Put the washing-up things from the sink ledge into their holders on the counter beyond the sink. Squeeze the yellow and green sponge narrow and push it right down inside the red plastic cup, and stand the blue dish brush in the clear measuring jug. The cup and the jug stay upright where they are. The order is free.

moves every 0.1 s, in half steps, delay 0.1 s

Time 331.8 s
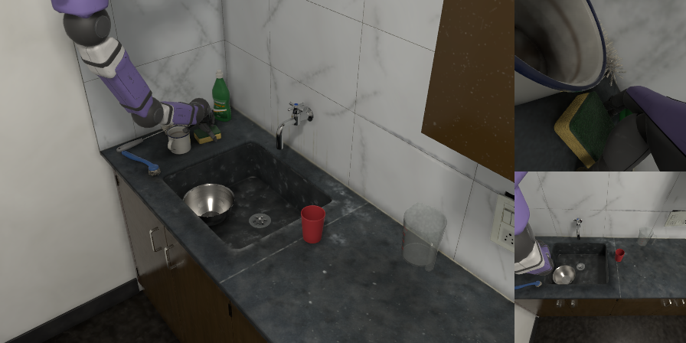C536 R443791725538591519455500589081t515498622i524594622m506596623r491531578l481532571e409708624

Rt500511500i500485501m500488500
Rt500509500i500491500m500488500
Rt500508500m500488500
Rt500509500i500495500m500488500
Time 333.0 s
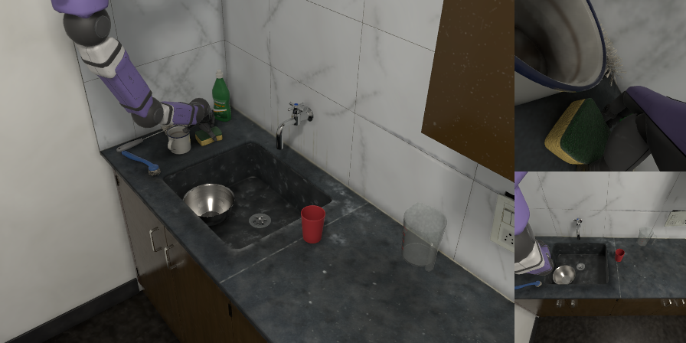C536 R443791725538591519455500589040t515507623i524563623m506562624r491531578l481532570e409708624

R500492500t505550480i496474490m498474486r500499496
R502480501t505544480i495476489m498476488r500499496l502500496
R502464501t505541480i494478489m498477489r500499496l502500496
R502454497502504501500t505542479i495478488m497477488r500499496l501500496
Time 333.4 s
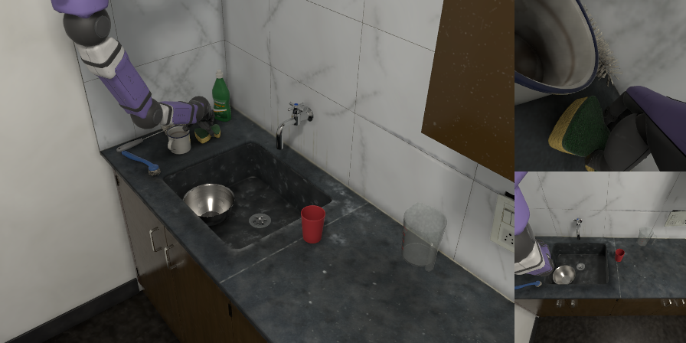C536 R444788725538591519455500589012t517524621i523552620m506551620r491530573l483531565e409708623

R507454488507510503500t504543478i494477488m497476487r500499496l501499496
R515458481513518503500t504544477i493477487m497475485r500499496l500499496
R522466472517524504500t503541481i493479489m497478488r500499496
R523470465521528506500t501536486i494483492m497482490r500499496l500500498
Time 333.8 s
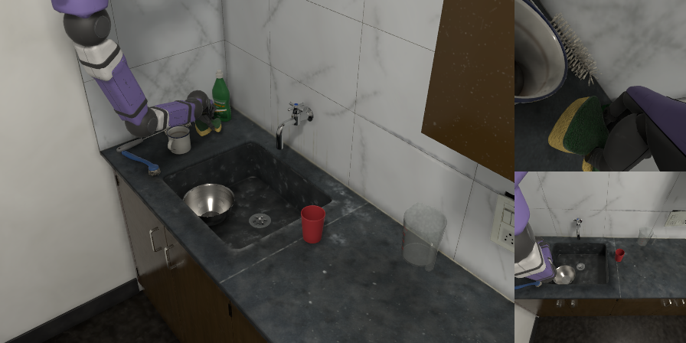C536 R446778722538590522464493593011t518523621i524550620m506548623r492529569l483530559e405711616

R527474457521530506500t500530491i495488495m498487493r500500496l501501498
R529478454521532506500t499525494i497491496m498490494r500500496
R530482450521532506500t500522495i496494497m498492495
R531484445519530508500t501521496i496496498m497492496r500500497
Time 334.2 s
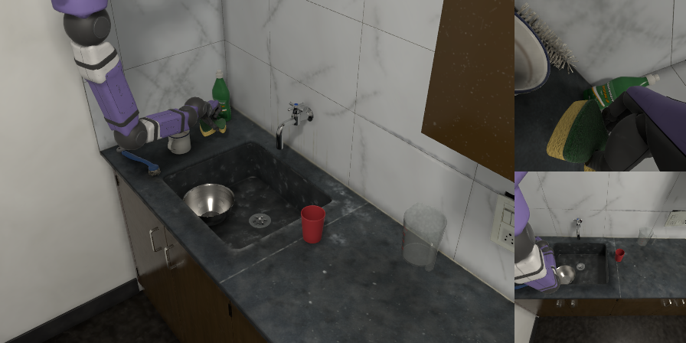C536 R452772713539588527487476596017t514518623i526549619m508550624r492528565l483531557e399715605

R531484443519530508500t502519497i497496499m497493497r500501498l500500501
R532486441521532506500t502518497i498495498m500493497r500501499l500500503
R530488437519532508500t502517497i498495498r500501502l500500505
R532488434518532507500i498495498m500493497r500501504l500500506
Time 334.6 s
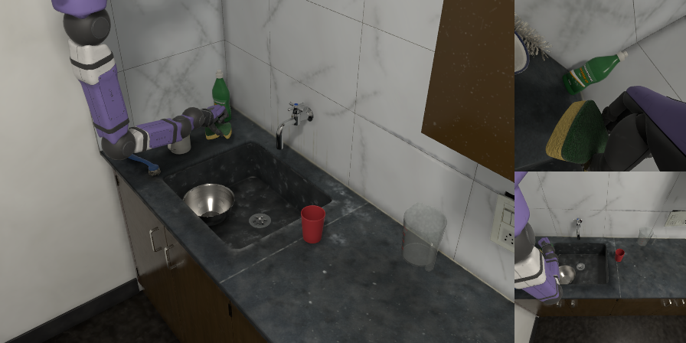C536 R458769700540586531511462592022t514515624i525552620m507553625r492529565l483531557e392716594

R532490434518534507500t501517498r499501504l500500506
R531490433518534507500t502521497i498493498m498491496
R531488433518532507500t502525495i497492497m498489495r500500498l501500500
R529490431518532507500t502526495r500499496l501500497
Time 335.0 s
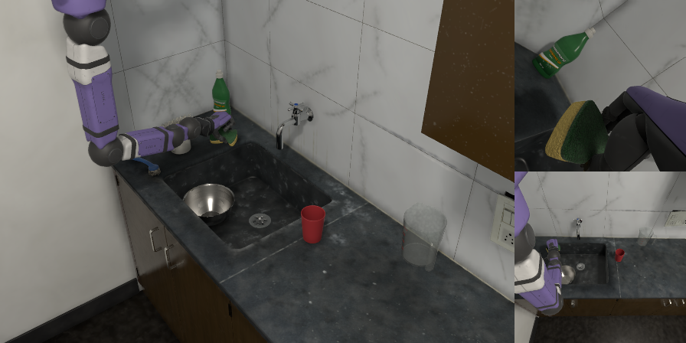C536 R466766685543584532535451580023t514514624i525552620m507553625r492530571l482531563e384716585

R529490431518532507500t502524495
R532490431519532505500t502525495i497491497m498489495r500499496l501500497
R532490431519534505500t502527494i497490496m497488494r500500496
R529488431518534507500t502528494m497487494r500500496l501500498
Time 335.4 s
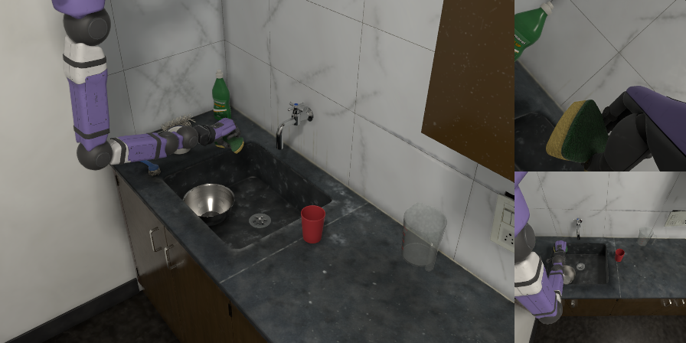C536 R472764670547582533555443562021t514516623i524552620m508553625r492529567l483531559e378715580

R531488433518532507500
R532490431519532505500
R532490431519532505500t502525494m499488494
R534490432517532504500t502523495i497491497m498489495
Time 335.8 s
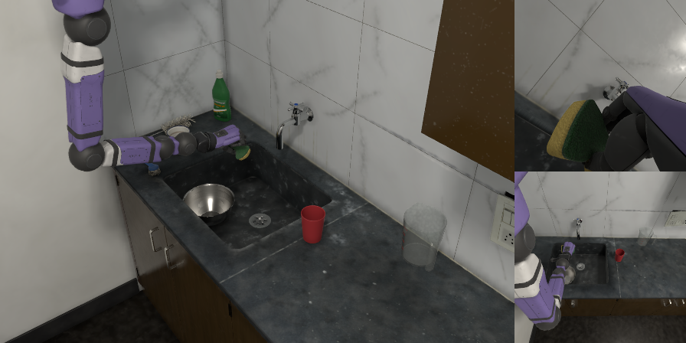C536 R479761655551579533570439538019t514518624i524552620m507552625r492529564l483531557e373714577

R535490433517534504500t502522495i498492497m497490495
R534490435520534503500t502521496
R534490435520532503500t502520496
R537490435519532502500t502519496i497493497m500490495l501500501
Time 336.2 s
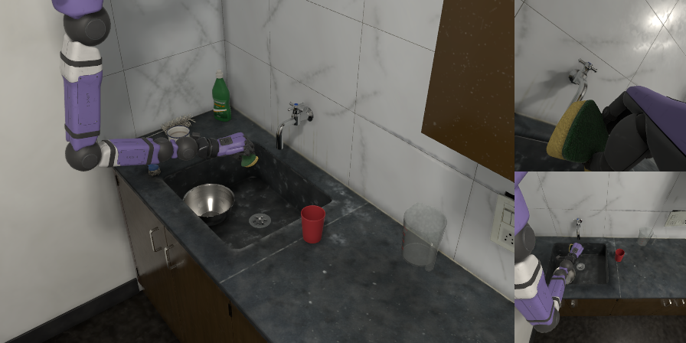C536 R487759641557576531578438510020t514517624i525552620m505553625r492529564l483531557e371713577

R537490438519532502500t502518497i498494498m500491496r499501500l501500503
R539490439520532503500t502517497m500492497r499501502l501500504
R539492439520532503500t502520496i498493497m499491496r499501502l500501504
R540492440520532501500
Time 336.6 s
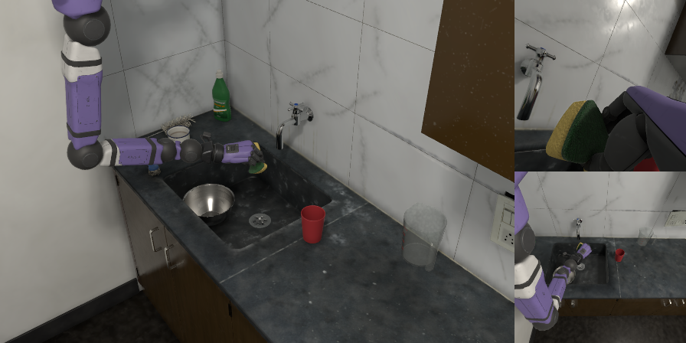C536 R495757627562573528579441482023t514515624i526553621m507554626r492530567l483530559e371714579

R539490442521532499500t502519497i497493498m499491496l501500502
R539490442521532499500r500499500l501500502
R541492443521532499500t502521496i497491497m499490495r500500499l501500501
R539492444521530499500t501522496m499489495r500500497l501500499
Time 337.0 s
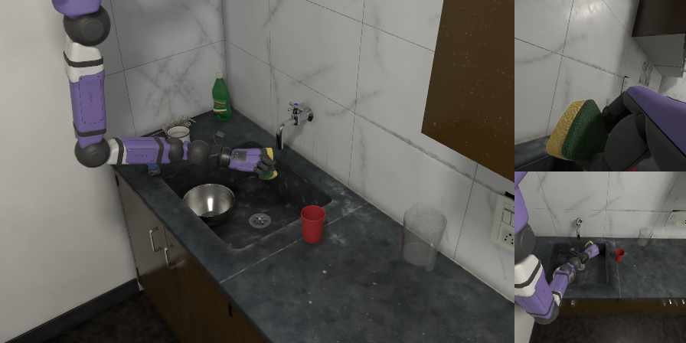C536 R504755613568569525571446455023t514515624i525553621m507554626r492529569l483531561e375715583

R539490444521530496500r500500496
R539490444521532496500r500500496l501500499
R541488446521532496500t502520497i497493498m498491496
R540488447522530495500t502519497i497494498r500500499l501500501
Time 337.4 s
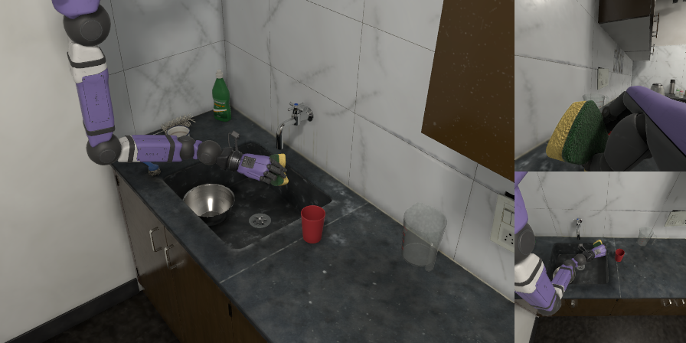C536 R513753601575563519556454431022t513516624i526552620m508553625r492530566l483531559e382716588

R538490446522530495500t502518497m499492496r500500501l501500503
R537492448523530493500t502518497r500500503l501501504
R537492450523528493500l501501504
R536494452523528493500t502521497m498490496
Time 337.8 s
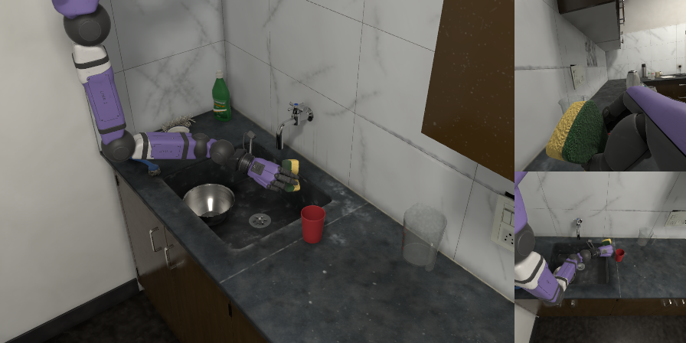C536 R522750589581557512537466414023t513515624i525552620m508554625r492530569l483531561e392716592

R533496452525528492500t502522496i497493497r499500498l501500500
R531500455523528490500t502523496i497492497m498489495r499500496l501500498
R527504457523528490500
R527506463523528490500t503526494i497490496m498488494r500500496l501500498
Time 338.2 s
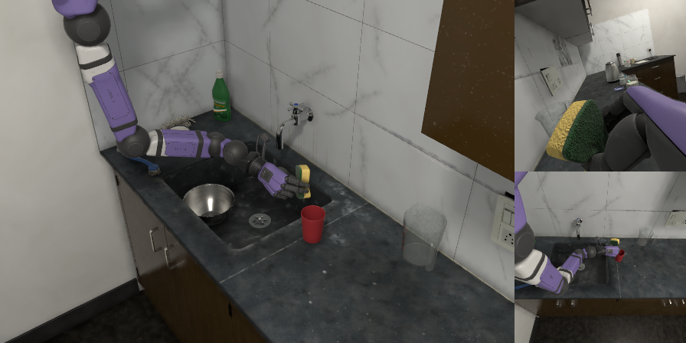C536 R529750579587550505516481403023t514515624i525553621m508553625r492530568l483531560e403715595

R521512468522526492500t503526494m497488494r500500496l501500498
R517518473522522492500
R510522478516518493500t502523495m497489495
R506522487508512496500i497492497l500500499
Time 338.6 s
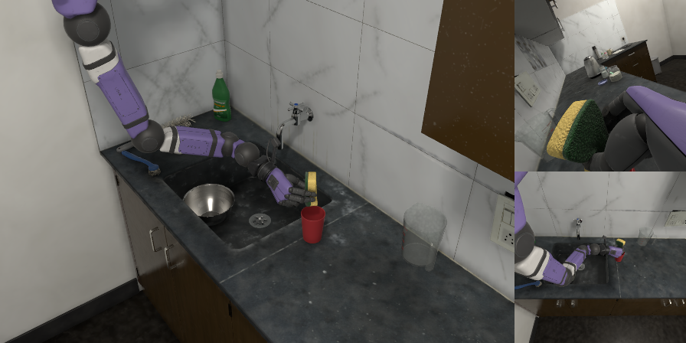C536 R533753572590543496497497400020t514517623i525552620m507553625r492529565l483531558e413713598

R504516495504506498500r500500498
hold
Rl501500500
Rt502524495i497490496m499488494
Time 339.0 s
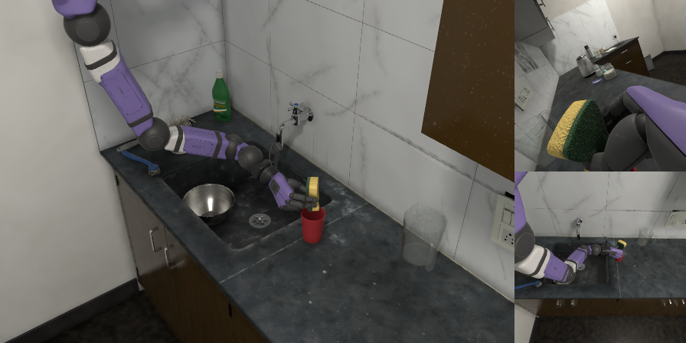C536 R534755570591542494493500400021t514517623i525553621m506553625r492529564l482531557e417712599

hold
R500504500
R500510500t502522495i496492497m498489495
R500516500t502521496i496493498m498490496l501500501
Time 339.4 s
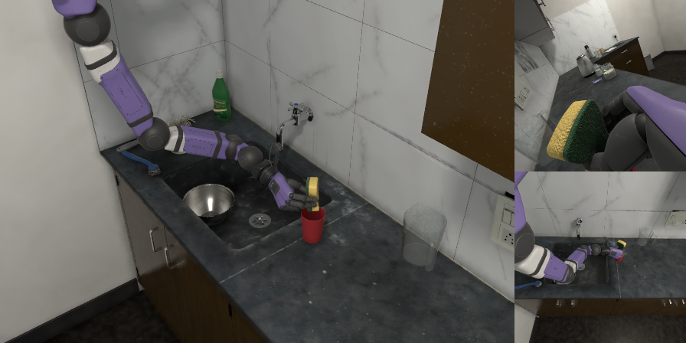C536 R534756570591542494493500400020t514517623i526552620m507553625r492529564l483531556e417712599

R500520500t502519497m498491496r499500500l501500502
R500522500l501500503
R500522500t502520496r499500501
R500520500502500501500t502521496m500489495
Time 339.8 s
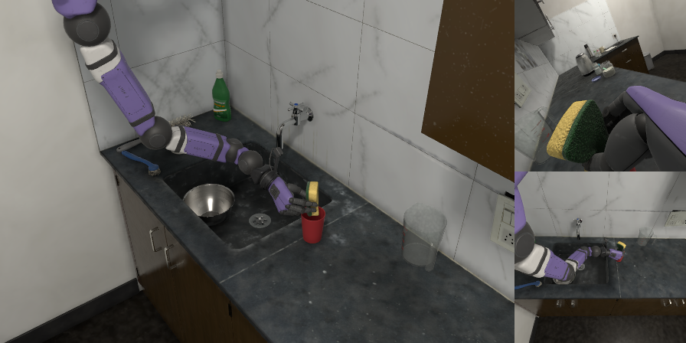C536 R534760570591542494493500400022t514516624i525553621m506553626r492529565l483531558e419711599

R500518500t502523496r500500498l501500500
R500516500t502523495i497492497m499489495
R500512500l500500499
R501508506t502521496i499495498m497493496r499500500l500500501
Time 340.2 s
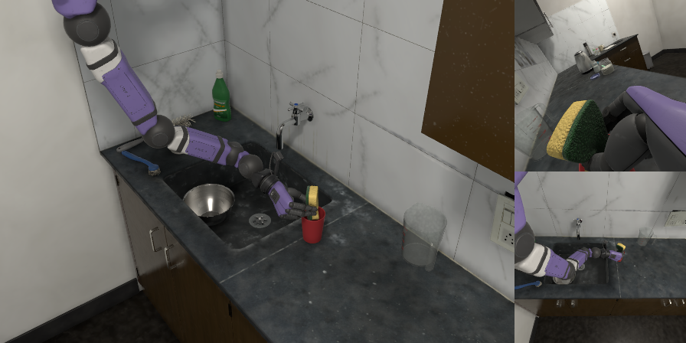C536 R534764570590543494493500400022t514516623i524553621m508553625r492529565l483530558e421710600

R502504514t502518497i500502500m498500497r500500503l501500502
R502500520t501512498i500511502m499514499r499501511l500501508
R502500517t501506499i499516502m499516498r500501508l500502512
R500500510t502511498i497509500m499508496
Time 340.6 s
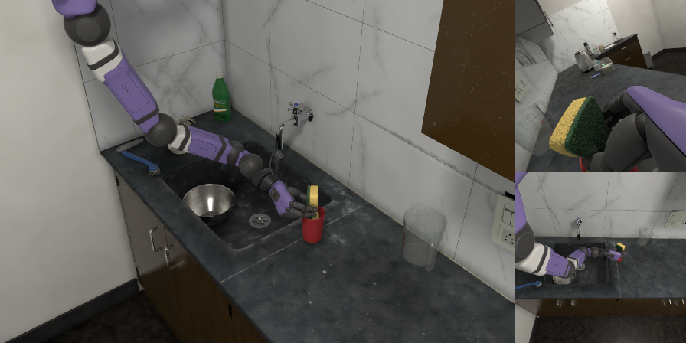C536 R534765573590542494493500400034t514517623i526565623m507567626r492529572l482531563e422710601

Rt502503498i497512499m499510495r500501503
Rt501494499i496518499m499516496r500501503
Rt501489498i497519498m499518497
Rt500490498i498514498m499513498
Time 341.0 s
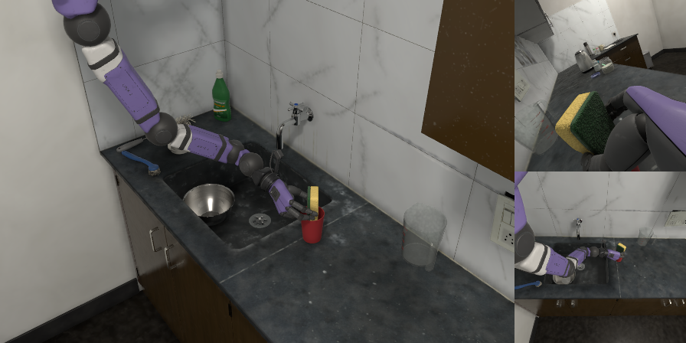C536 R534765574590543494493500400058t515514622i522587623m506586621r492531577l482532570e423709602

Rt500492498i500505499m500502501
Rt499498501i502496501m501496503
Ri503493502m501495503
Rt500502501i502494501m501497501
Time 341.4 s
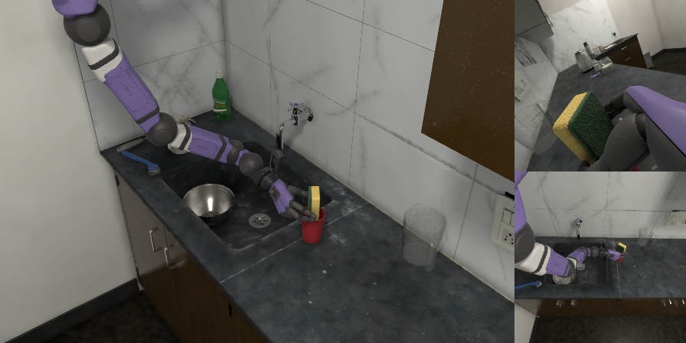C536 R534765574590543494493500400072t515505621i522593622m506591622r492531577l482532570e423709602

hold
Rt500501500m500499500
Ri500497500m500498500
Rt500509500i500493501m500494500r500499498l501500499
Rt501515499i500490500m500491499r500499497l501500497
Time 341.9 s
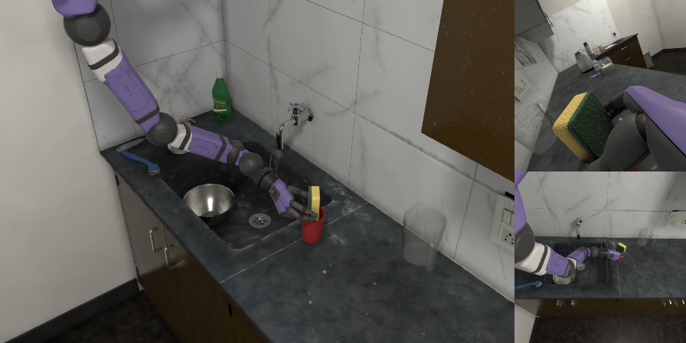C536 R534765574590543494493500400066t515507622i524588623m506588623r492531577l482532570e423709602

Rt501511500i500494501m500495500
Rt500498501i500504500m500504501r500500499l501500500
Rt500487500i500513498m500513500r499501502l500500502
Rt500485500i500513498m500513500r499501503l500500503
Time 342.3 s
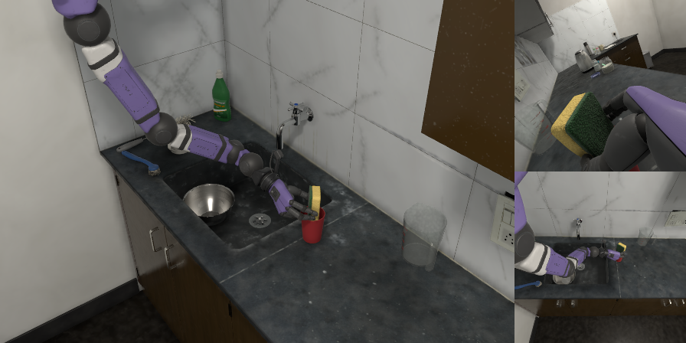C536 R534765574590543494493500400057t515512622i524584624m507584623r492530575l482532567e423709602

Rt500488499i500510498
Rt500495499i500504499
hold
Rt500499500m500502500
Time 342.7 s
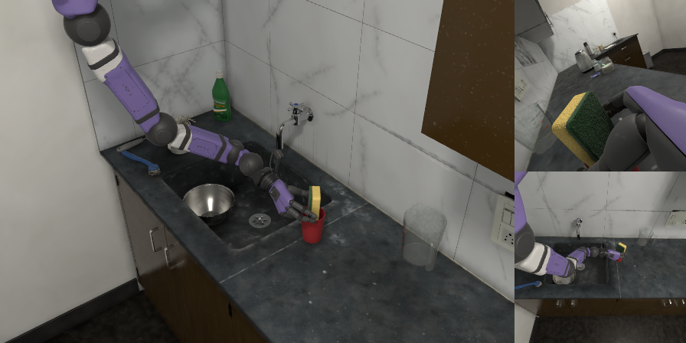C536 R534765574590543494493500400085t515497622i524597621m507597623r491531578l482532570e423709602

Rt500492500i500506498m500508500
hold
Rt500495500
hold
hold
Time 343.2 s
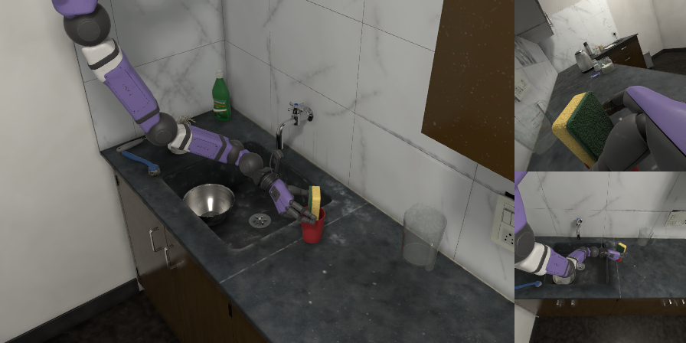C536 R534765574590543494493500400093t515490622i524603619m507605623r491531578l482532570e423709602

R500486500
R497472500
R496458499498498503500
R494448498495496506500
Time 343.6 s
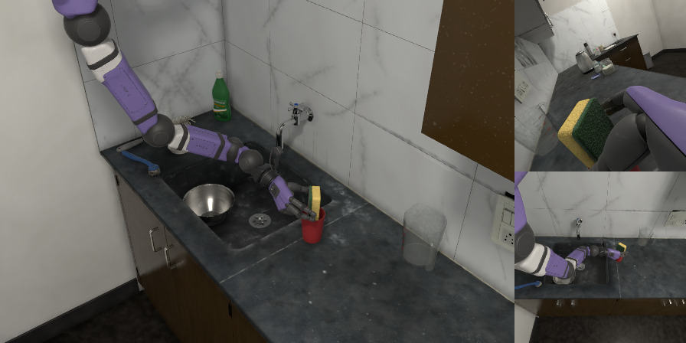C536 R534761574590543494494500400093t515490622i524603619m507605623r491531578l482532570e421710601

R493444497493490512500
R491446498489486517500
R490448497487482520500
R490450500485480522500
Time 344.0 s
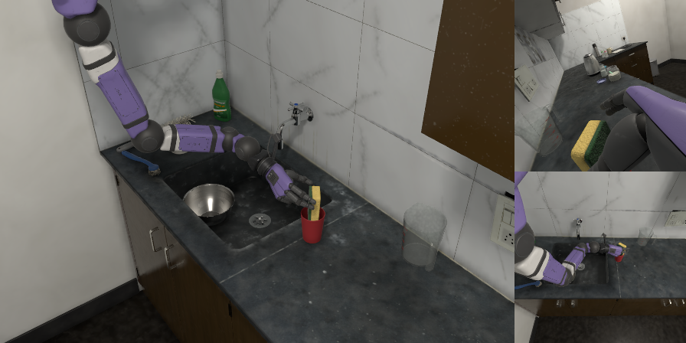C536 R532749574585552498502493400093t515490622i524603619m507605623r491531578l482532570e413713598

R489460501484480523500
R492470507483480525500
R495484509483478525500
R497496513486478524500
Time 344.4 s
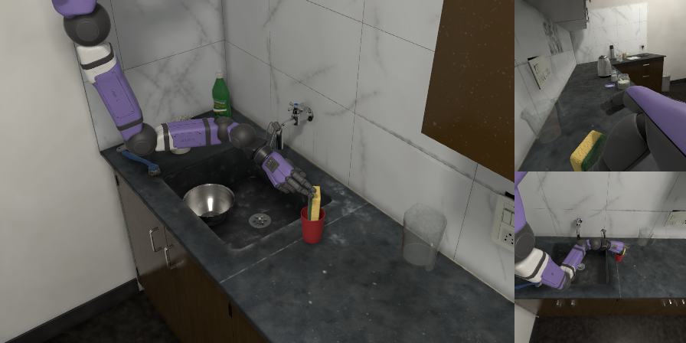C536 R530741575574567504520483403093t515490622i524603619m507605623r491531578l482532570e408714596

R496500515486480524500
R497500516483480525500
R497502516483480525500
R497502516486480524500
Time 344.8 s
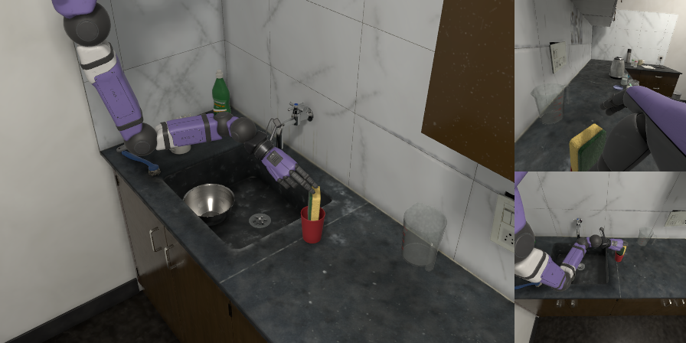C536 R528742578560580506538477411093t515490622i524603619m507605623r491531578l482532570e408714596

R497502516486480524500
R497502516484480526500
R497502516484480526500
R497502516485480522500
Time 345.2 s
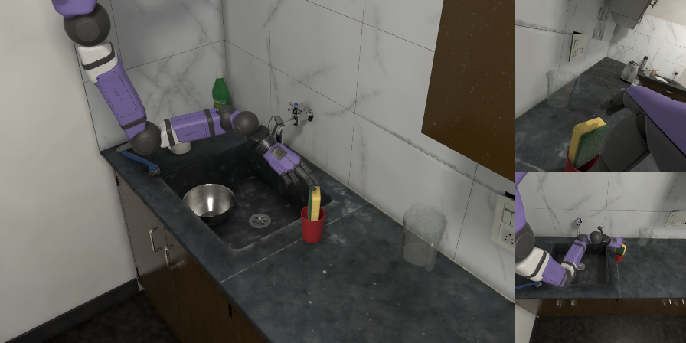C536 R527743582543590504556477420093t515490622i524603619m507605623r491531578l482532570e411713597

R497504513489484517500
R498502509492490514500
R499500504497494507500
R499500502
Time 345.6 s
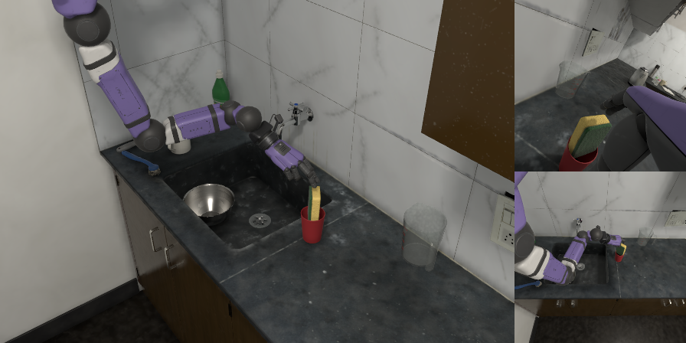C536 R526743584532595500567478429093t515490622i524603619m507605623r491531578l482532570e415712598

hold
hold
R500512500
R500524500
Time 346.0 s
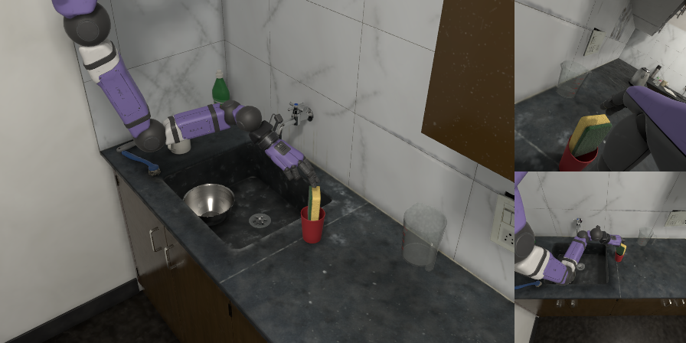C536 R526744584532595501567478429093t515490622i524603619m507605623r491531578l482532570e415712598

R498536499
R498544499
R497550500
R497550500
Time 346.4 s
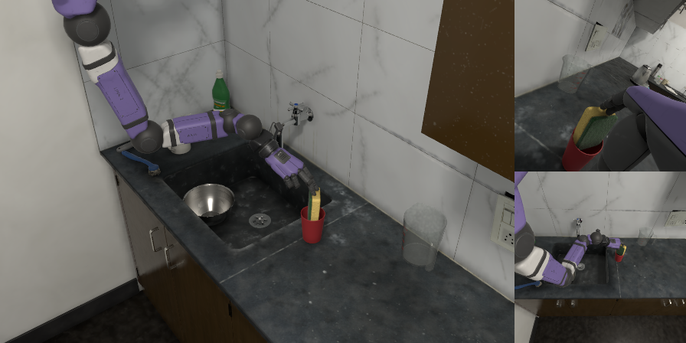C536 R526752584531595501567478429093t515490622i524603619m507606623r491531578l482532570e413713597

R494552501
R494552501m499498500
R496550502
R497546500m499497501
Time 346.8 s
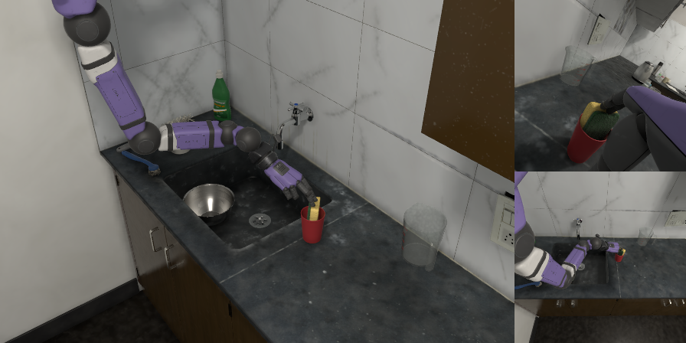C536 R525763584532595500567478429093t515490622i524604619m507607622r491531578l482532570e411714596

R496544502m499496501
R496542502
R496540502i500498501m499494502
R497538500i500497501
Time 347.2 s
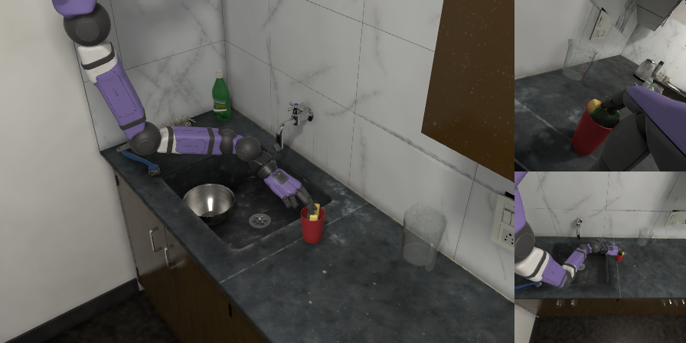C536 R525771584533595500566477429093t515490622i524606618m507608622r491531578l482532570e410714596

R496538502m499494502
R496540502i500496501m499494501
R496540502i500496501m498493501
R496538502i500495502
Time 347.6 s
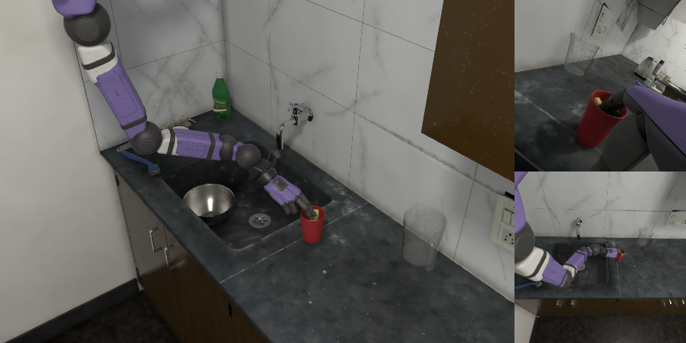C536 R525777584533594499566476429093t515490622i523606618m507607622r491531578l482532570e411713597

R493534502i501494502
R493530502
R494524501i501493502m498493502
R496518502i501492502
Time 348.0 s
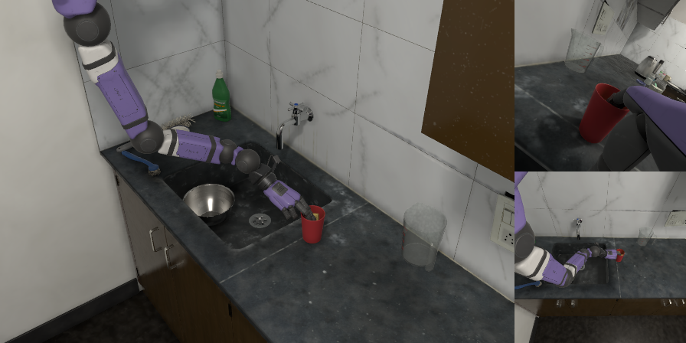C536 R525781584534594499566475429093t515490622i523606618m507606622r491531578l482532570e412713597

Ri501491502m497493502
Ri501490503m497493502
Ri501488503
R496506502i501487504m497493502
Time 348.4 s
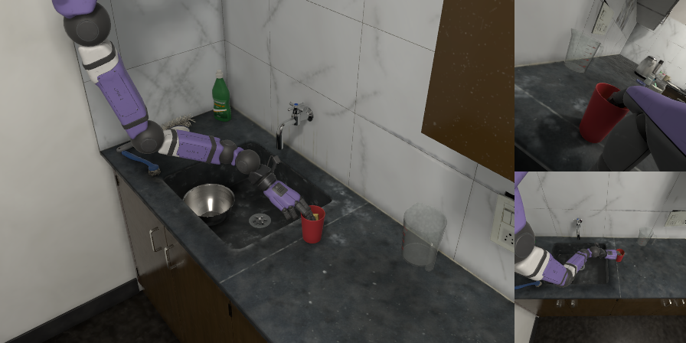C536 R525781584534594499566475429093t515490622i523604618m507605623r491531578l482532570e413713597

R497494500i501486504
R500482500m497495502
R503470500i502490502
R504456501m498498500
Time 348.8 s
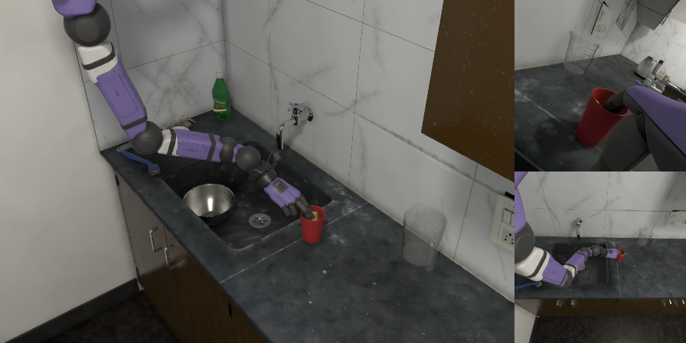C536 R525777584533594499566476429093t515490622i523596621m505601624r491531578l482532570e412713597

R503442500m499500500
R503432500m500502499
R503430500i499508499m501503499
R502442501i499512498m502504499
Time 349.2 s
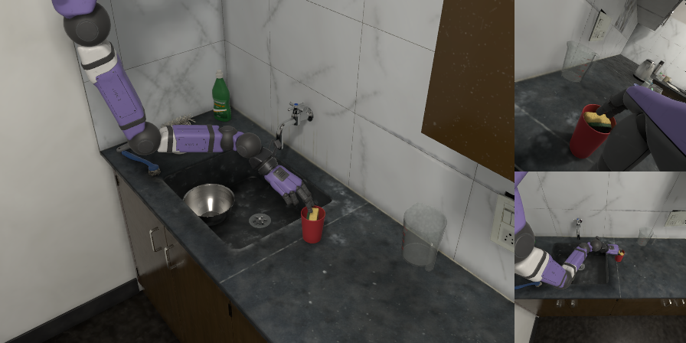C536 R525764584532595500567478429091t515490622i525590622m504601624r491531578l482532570e411714596

R500458500i499511497m502503499
R500478500
hold
hold
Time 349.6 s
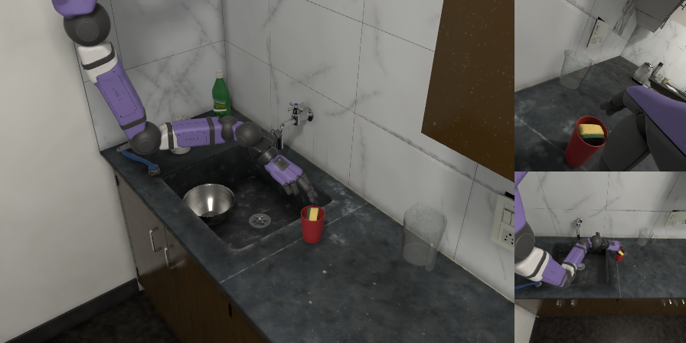C536 R525757584532595501567478429093t515490622i524603619m506605623r491531578l482532570e411714597

hold
R486502514500496497500t500509500i500493502m500491500
R468506533499492494500t500512500i500489503m500488500
R446510552499488492500t500511500m500488500
R437508562500486490500t500511500i500492502m500488500
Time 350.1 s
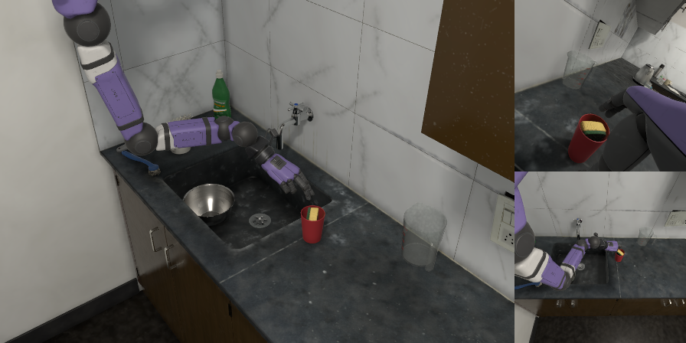C536 R522757587533594501568477431084t515498622i524597621m506597623r491531578l482532570e407714596

R426510567502484488500t500511500i500489501m500488500
R424510570503480490500t500510500i500485501m500488500
R419510569503478490500t500507500m500495500
R422508568505478491500t500505500i500498500m500495500
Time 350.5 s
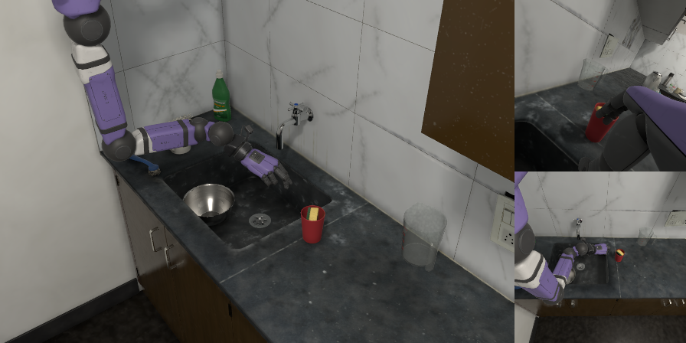C536 R507759602540591506575472440057t515511622i524583623m506582623r491531578l482532570e390716591

R421508567505478494500t500505500i500500499
R419506566505476494500t500499500i500496500
R418508565504474495500t501513497i499488499m500490498r500499497l501500498
R419508563504474495500t500500499i500499500m500499500r500500499l500501501
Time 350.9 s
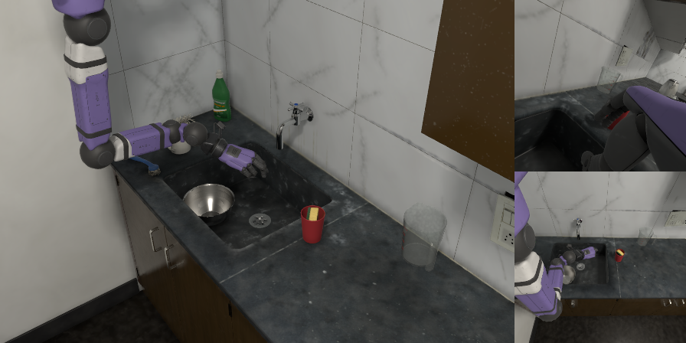C536 R490761617544589516582468452046t515516622i524578623m506577623r491531578l482532570e378715580

R420508562505472497500t501515496i499494499m500493498r500499498l501500499
R417510559506470499500t499496501i501505500m500505501r500500501l500501502
R417508559506470499500
R417508559504468501500
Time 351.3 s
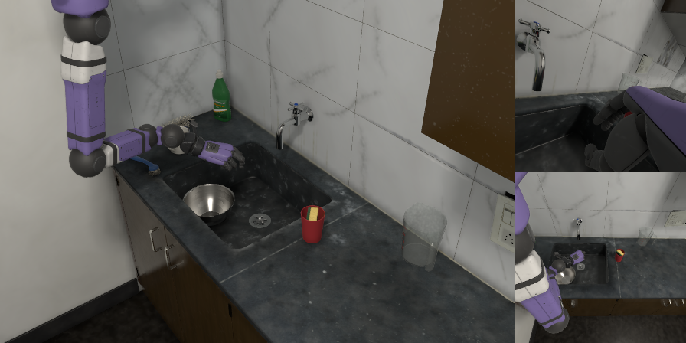C536 R471762631541587528589467469031t516526620i523572622m506572622r491531577l482532569e376712566

R417510556505466504500i500502500
R415510555505466504500l501500500
R414508557505466504500
R413508554505464504500
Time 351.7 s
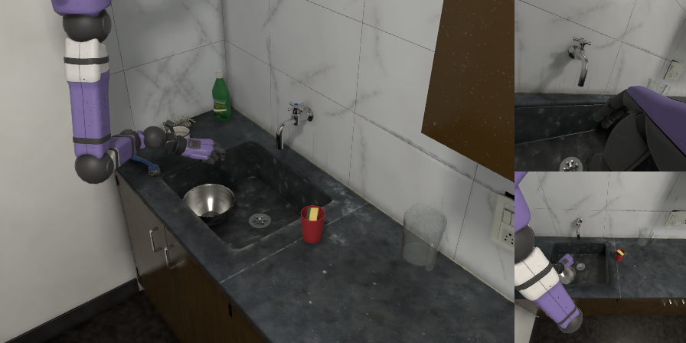C536 R453764644532586540595469490043t515519622i524577623m506577623r491531578l481533570e386710556

R413508551505464504500
R410510548503464505500
R407510549505466507500
R408508544503466505500
